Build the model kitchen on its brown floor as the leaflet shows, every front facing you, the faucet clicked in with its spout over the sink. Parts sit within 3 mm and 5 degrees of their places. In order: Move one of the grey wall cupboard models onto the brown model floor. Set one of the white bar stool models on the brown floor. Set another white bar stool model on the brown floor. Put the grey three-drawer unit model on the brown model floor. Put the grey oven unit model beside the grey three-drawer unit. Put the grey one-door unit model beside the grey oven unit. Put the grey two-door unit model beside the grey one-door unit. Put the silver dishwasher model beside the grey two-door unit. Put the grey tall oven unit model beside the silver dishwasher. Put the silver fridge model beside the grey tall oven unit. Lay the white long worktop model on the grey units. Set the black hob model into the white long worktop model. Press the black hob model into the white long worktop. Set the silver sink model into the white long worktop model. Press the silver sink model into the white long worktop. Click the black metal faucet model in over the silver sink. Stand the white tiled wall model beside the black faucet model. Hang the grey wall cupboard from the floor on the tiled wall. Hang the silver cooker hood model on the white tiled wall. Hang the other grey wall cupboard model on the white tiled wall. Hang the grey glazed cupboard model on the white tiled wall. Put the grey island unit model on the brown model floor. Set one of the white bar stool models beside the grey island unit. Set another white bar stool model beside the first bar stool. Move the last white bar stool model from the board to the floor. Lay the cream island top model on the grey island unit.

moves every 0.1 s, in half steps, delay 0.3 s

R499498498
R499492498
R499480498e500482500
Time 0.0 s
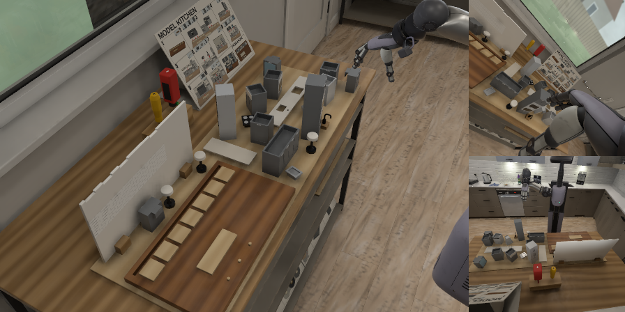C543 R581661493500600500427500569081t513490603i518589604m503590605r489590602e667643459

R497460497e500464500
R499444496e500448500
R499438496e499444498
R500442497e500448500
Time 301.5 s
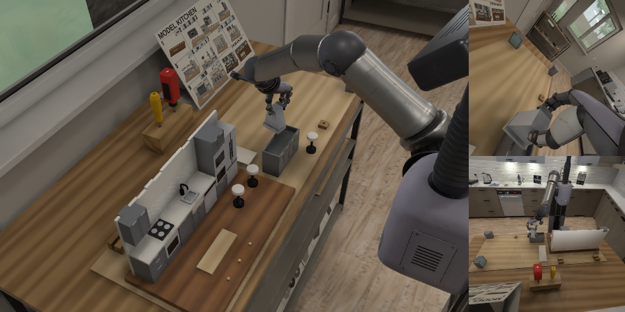C543 R521702510500600499571501570040t513512605i520564605m506564605r492536547e549620446

B500525500
hold
hold
hold
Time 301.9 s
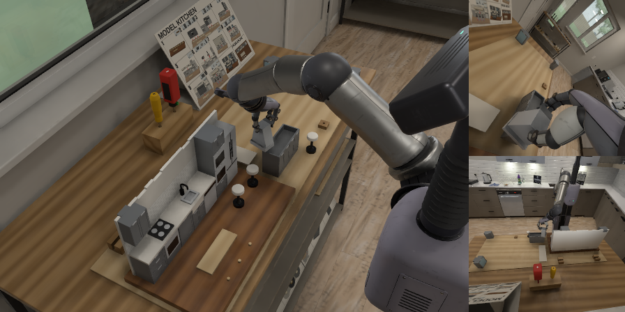C543 R512702493500600500571500570040t513512605i520564605m506564605r492536547e539620428

hold
hold
hold
hold
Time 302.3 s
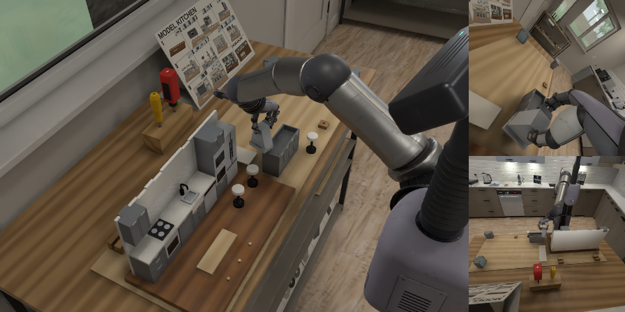C543 R513703493500600499571501570040t514512605i520564605m506564605r492536547e538620426

hold
R497476497500498500500
R492450491500494500500
R483410486500490500500
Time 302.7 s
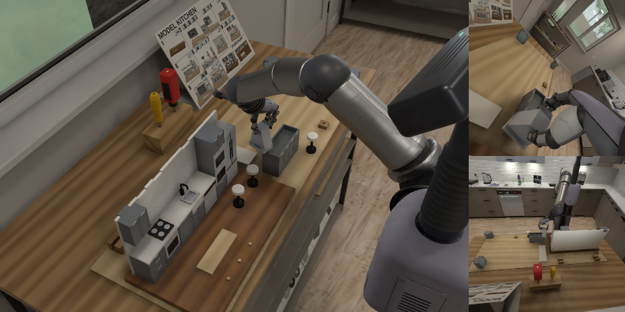C543 R512702493500600499571501570040t514512605i520564605m506564605r492536547e538620426

R478384480500486500500
R466364476500480500500
R454360468500470500500
R430376452500456500500e527460467
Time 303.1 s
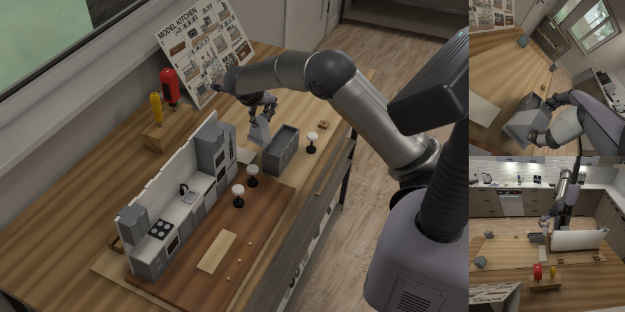C543 R510693492500600499569501573040t514512605i520564605m506564605r492536547e539616424

R409400436500440500500
R394438422500430500500
R391468415498426501500
R391488409498424501500
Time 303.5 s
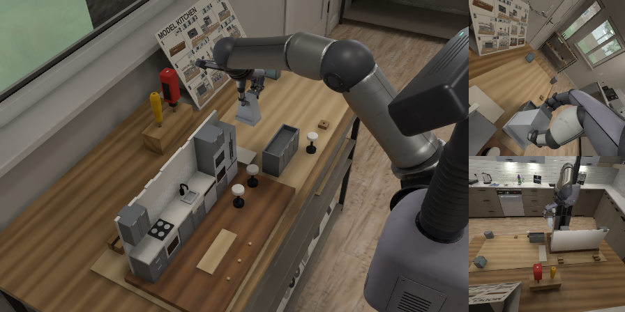C543 R501670486500600499553501585040t514512605i520564605m506564605r492536547e544608418

R396496405498424501500
R402498400500424500500
R406498396500424500500
R412498391498424501500e501498492
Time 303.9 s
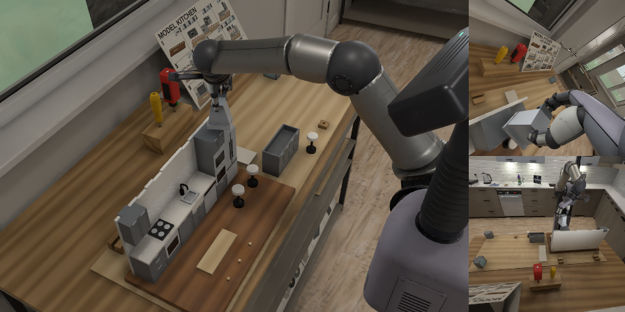C543 R482665471501600499511501599040t514512605i520564605m506564605r492536547e545605412

R417498387498424501500e502498499
R423498382498424501500e498500501
R428498378498424501500e494504502
R431500375498424501500e490510503
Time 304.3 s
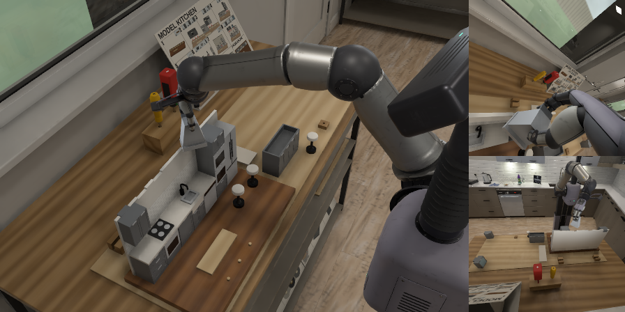C543 R466665453502600499465502594040t514512605i520564605m506564605r492536547e544605408

R436506378498428501500e484516506
R449536397500440500500e477522507
R464568423499456498500e473526505
R481582456497474500500
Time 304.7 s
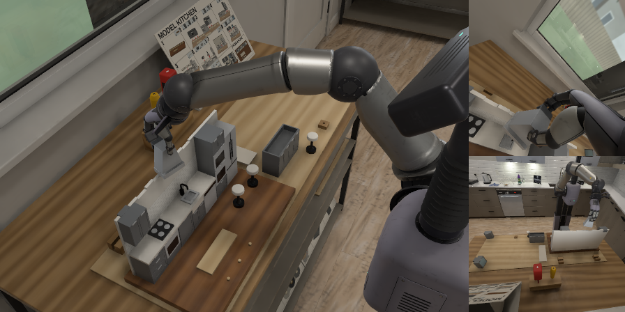C543 R453665432502600500427502569040t514512605i520564605m506564605r492536547e543606408

R492572481
R500544494t500515498
hold
hold
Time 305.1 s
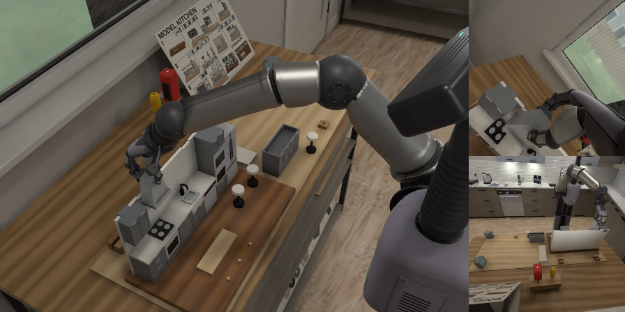C543 R446676420503600500412503548040t514512605i520564605m506564605r492536547e539610409

hold
hold
hold
hold
R503498500
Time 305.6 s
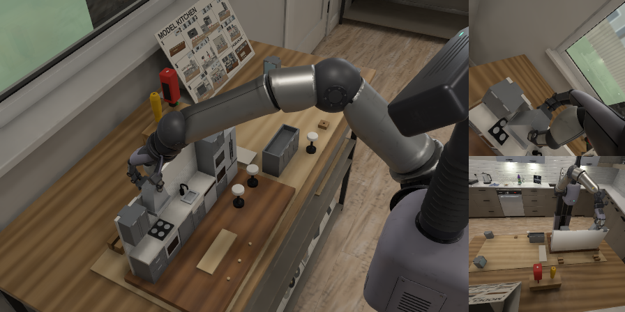C543 R447680420503600499412503548040t513512605i520564605m506564605r492536547e538611408

hold
R503498500
hold
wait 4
R495504497499500498500
